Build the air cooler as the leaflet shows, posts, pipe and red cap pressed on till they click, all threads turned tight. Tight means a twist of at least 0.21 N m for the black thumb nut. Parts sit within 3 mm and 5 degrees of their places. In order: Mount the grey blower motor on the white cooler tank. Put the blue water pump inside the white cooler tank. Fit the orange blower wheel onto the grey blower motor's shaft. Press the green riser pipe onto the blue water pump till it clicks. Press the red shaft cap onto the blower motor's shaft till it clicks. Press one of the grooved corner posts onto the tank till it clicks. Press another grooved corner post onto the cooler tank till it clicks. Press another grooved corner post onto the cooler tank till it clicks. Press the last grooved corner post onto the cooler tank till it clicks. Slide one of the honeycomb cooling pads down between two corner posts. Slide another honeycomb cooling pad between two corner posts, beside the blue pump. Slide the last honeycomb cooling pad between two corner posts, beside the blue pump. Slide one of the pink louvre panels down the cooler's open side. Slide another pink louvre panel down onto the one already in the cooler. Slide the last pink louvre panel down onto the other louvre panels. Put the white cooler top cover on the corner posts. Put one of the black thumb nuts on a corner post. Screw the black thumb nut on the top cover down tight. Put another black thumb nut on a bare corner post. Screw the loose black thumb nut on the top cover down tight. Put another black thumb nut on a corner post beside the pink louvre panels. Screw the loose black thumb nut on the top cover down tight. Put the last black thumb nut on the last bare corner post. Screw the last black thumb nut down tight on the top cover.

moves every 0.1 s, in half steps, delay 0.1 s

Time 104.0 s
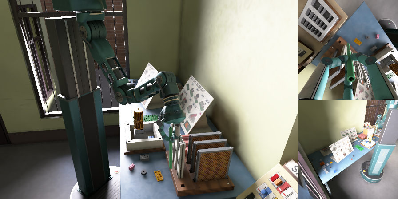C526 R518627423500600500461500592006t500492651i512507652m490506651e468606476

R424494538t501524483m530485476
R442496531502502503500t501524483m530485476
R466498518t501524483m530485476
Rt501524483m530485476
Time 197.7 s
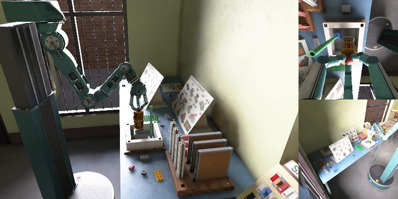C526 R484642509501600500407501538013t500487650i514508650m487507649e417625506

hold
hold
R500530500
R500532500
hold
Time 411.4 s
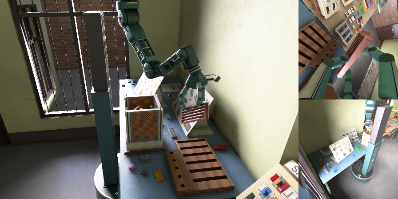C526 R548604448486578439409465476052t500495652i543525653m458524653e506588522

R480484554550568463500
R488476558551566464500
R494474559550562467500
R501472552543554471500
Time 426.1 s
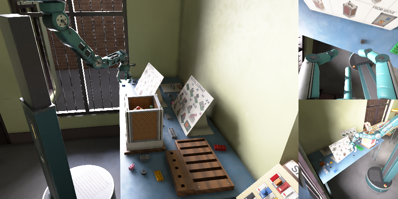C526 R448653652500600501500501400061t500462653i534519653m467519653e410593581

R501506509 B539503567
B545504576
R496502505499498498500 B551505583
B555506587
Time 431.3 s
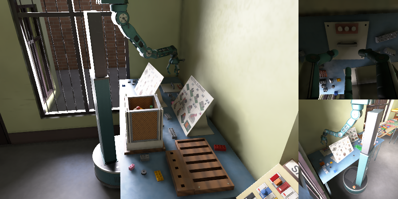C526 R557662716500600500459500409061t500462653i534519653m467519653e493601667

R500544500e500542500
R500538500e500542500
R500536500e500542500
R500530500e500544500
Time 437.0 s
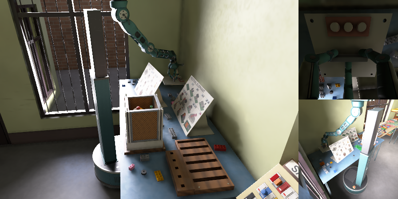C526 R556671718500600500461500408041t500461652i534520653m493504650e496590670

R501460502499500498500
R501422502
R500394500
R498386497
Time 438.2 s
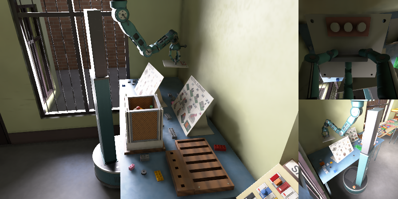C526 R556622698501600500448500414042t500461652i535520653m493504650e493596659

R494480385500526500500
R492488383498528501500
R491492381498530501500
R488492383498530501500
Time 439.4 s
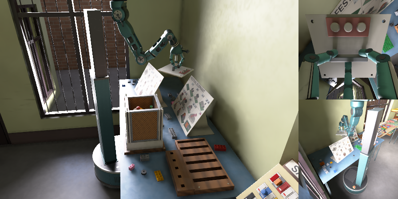C526 R550616626500600500407500463042t500461652i535520653m493504650e485601631

R491492410500524500500
R493494431498518501500
R495496460497510499500
hold
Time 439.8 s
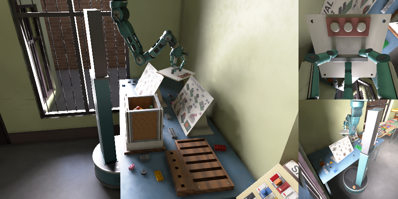C526 R548615609500600500402500478042t500461652i535520653m493504650e485600625

hold
hold
hold
R502494467486490500500
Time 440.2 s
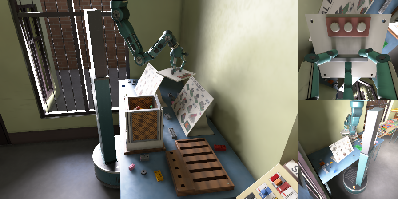C526 R548615608500600499402500479042t500461652i535520653m493504650e485600625

R505492432468478499500
R509486405456470498500
R508482396451466499500
R508476392448462501500
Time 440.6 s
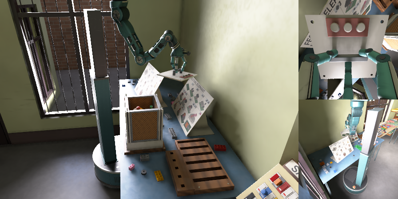C526 R550613593503597477407494464042t500460652i535520653m493504650e487599622

R509470394447460504500
R510464395447460506500
R510462398446460509500
R510456398446456512500
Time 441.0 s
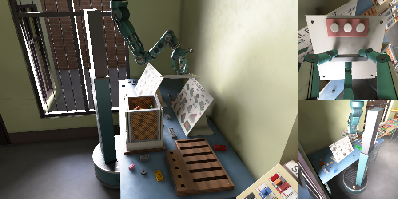C526 R552607570510583445420474446042t500460652i535520653m493504650e488597617

R509452401445454515500
R510446402441450520500
R511444404440446525500
R510442410439442531500
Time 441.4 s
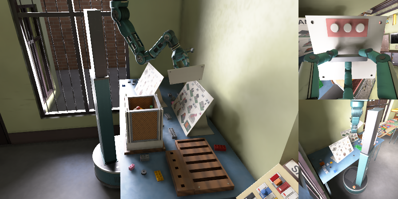C526 R554597548524558422446442439042t500460652i535520653m493504650e489594611

R512442416439440535500
R509448427440440540500
R506454436442438543500
R500466445447438547500
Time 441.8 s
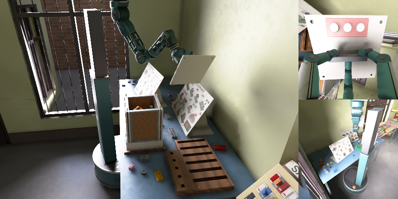C526 R557585531547534418489411457042t500460652i535520653m493504650e489591604

R495474453452438551500
R489488462457440555500
R482496466459438558500
R471506471463438560500
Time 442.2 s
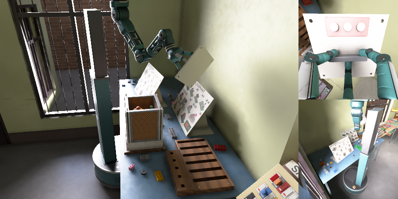C526 R556581522569531434536407493042t500460652i535520653m493504650e487587596

R459512474467440562500
R445520479472440564500
R434526479477440568500
R420528481483440569500
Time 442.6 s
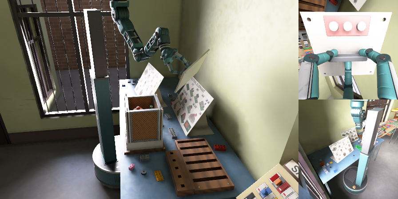C526 R547585517574552458567434534042t500460652i535520652m493504650e485582589

R409528481486442569500
R399524485492446568500
R393522487496448567500
R391514488500450562500
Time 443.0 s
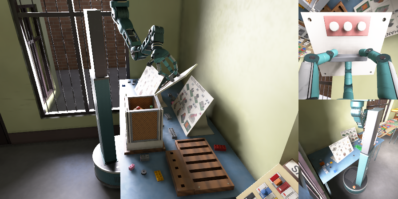C526 R527592513553582479569472567042t500460652i535520652m493504650e481578583

R390508489504454560500
R391500490506458556500
R396496492507462551500
R412494493509468542500
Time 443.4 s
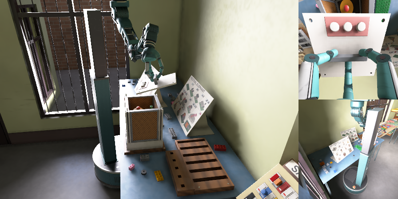C526 R504595511519598494551495586042t500460652i535520652m493504650e478575578

R433492496508476533500
R461494499505486518500
hold
R498496501499500503500
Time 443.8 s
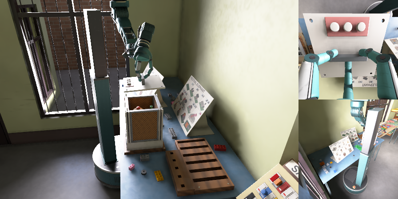C526 R491594511501600500538499593042t500460652i535520652m493504650e476574576

hold
hold
R501498502
R500506500e500508500
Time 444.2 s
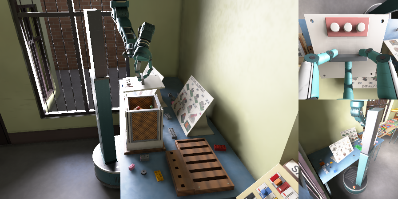C526 R491594511500600500538500593042t500460652i535520653m493504650e476574577

R500522500e499524498
R499538503e499540498
R499550503e498548501
R500550500e498548501
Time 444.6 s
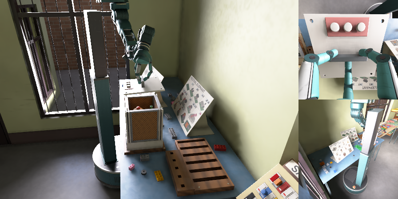C526 R491600511500600500538500592042t500460652i535520653m493504650e476581577

R500548500e500546500
R498544501e500544500
R499540503e500542500
R499530503e501536497
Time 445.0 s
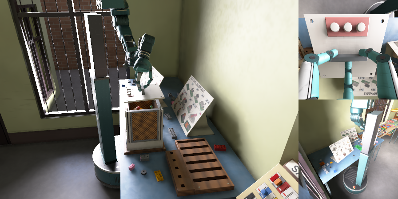C526 R491611510500600500538500592042t500460652i535520653m493504650e476591577

R501514502e501524494
hold
hold
hold
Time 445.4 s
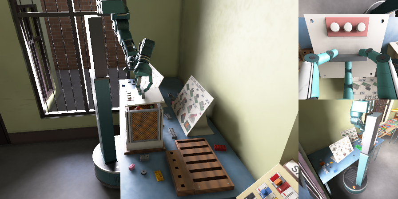C526 R492614511500600500538500592042t500460652i535520653m493504650e477594576

hold
hold
R498498501
hold
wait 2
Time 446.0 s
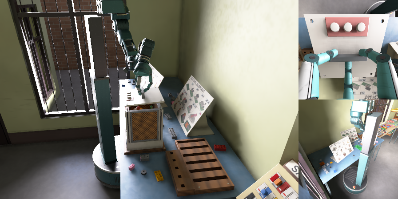C526 R491614511500600500538500592042t500460652i535520653m493504650e476594577

hold
R503502501502500506500
R503506501504500509500
R504512499504498509500
R503516501502500506500
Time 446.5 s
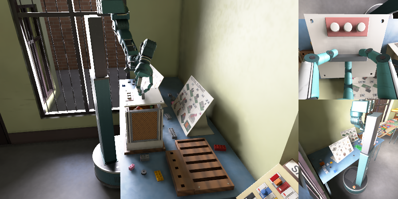C526 R492615510495600502538500593042t500460652i535520653m493504650e478593576

R501514502
R499508503
R498506501
R498506501
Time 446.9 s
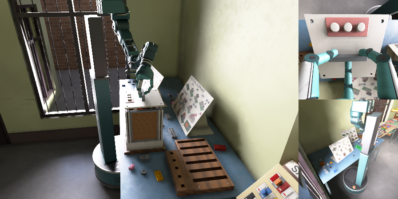C526 R492618511494600502538500593042t500460652i535520653m493504650e478594577

R500506500
R500506500
hold
R499500503
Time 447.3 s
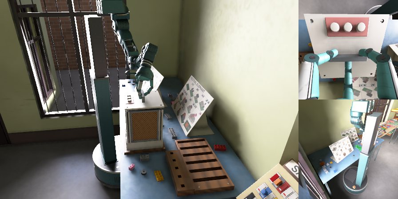C526 R492620510494600502538500593042t500460652i535520653m493504650e478594578

hold
hold
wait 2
R500506500
R500514500
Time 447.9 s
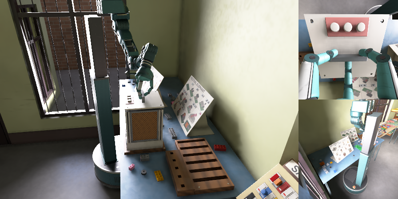C526 R492620510494600502538500593042t500460652i535520653m493504650e478595578

R499518503
R500512500
R500504500
hold
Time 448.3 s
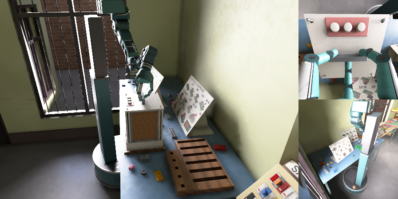C526 R492623510494600502538500592042t500460652i535520653m493504650e477596579

hold
Rm492505499
hold
Rm492505499
Rm492505499
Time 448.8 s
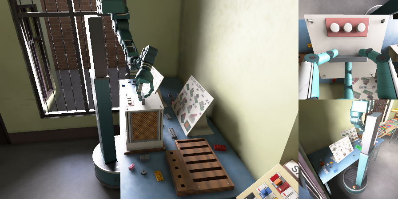C526 R491623510494600502538500592045t500461652i534520652m488507649e477596579

Rt500501500i499500500m489506501
Ri499500500m492505501
Ri499500500
hold
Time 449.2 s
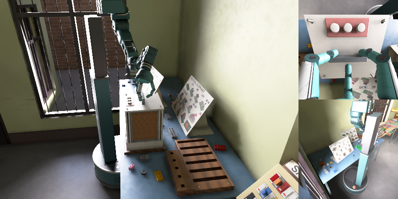C526 R492623510494600502538500592053t500461652i534520652m478513649e477596579

hold
R498500501
R497496499
R498486501
R498478501
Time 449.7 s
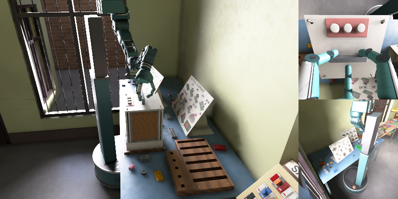C526 R491623510494600502538500593053t500462652i534520652m477513649e477596578

R498468501
R500464500
R500474500m500500501
Rm500500502
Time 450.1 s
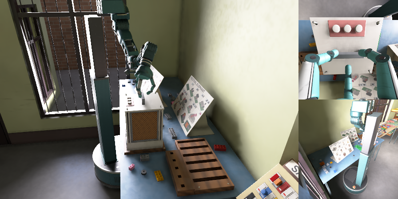C526 R491616511494600502538500592053t500462652i534519652m477513649e478593577

Rm500500502
Rm500500502
R504500499t500502500i498499500
R533504495t500508500i493496500
R567510492499498498500t500502500i499499500
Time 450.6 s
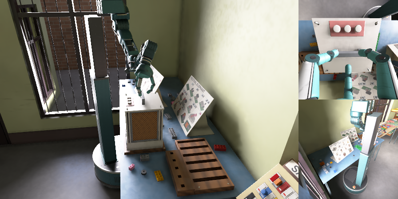C526 R492616510494600502538500592051t500463652i533519652m476514652e479592576

R595516502t500508498i489494497m511494496
R607518521498498497500t500501500i498499500m500500501
R601518548497498495500t500503501i497498501m498501501
R586520573498498494500t500502501i498499501
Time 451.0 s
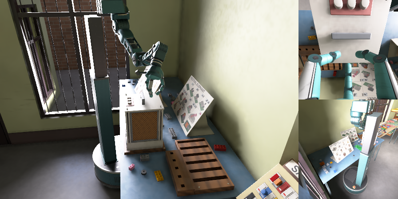C526 R511619512495600502537500593039t500469652i526515651m480511652e489589580

R560528592t500501500i498499500m501500499
R540536601499500496500t500513495i483490493m516491492
R518552601t500502500i499499500m499501500
R505564595501498497500t500505499i493496498m505497498
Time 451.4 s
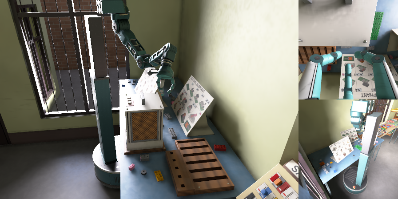C526 R523625531499600500536501593024t500477650i518510650m485509649e492601593

R494582583501498497500t500495502i507504503m491505503
R491592566m494504502
R489604545
R493612529t500499501
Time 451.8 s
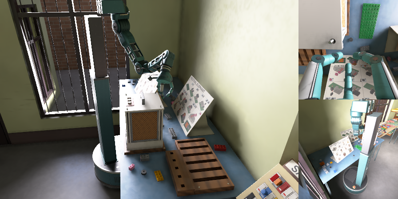C526 R522643547500600500536500593035t500474652i522513652m478513652e485614606

R496618512
R499616503
R500614500
R500608500
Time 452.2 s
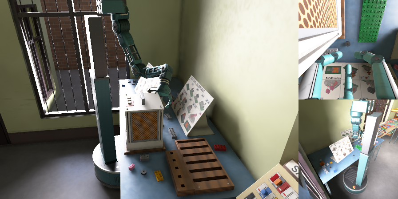C526 R522667549500600501536500593037t500473652i523513652m477514652e480618611

R500592500
R500570500
R500538500
R500514500
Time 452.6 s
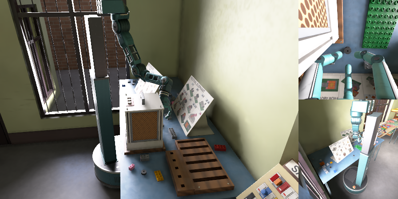C526 R522685549500600501536500593037t500473653i523513652m476514652e481618610

hold
hold
hold
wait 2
R500520500
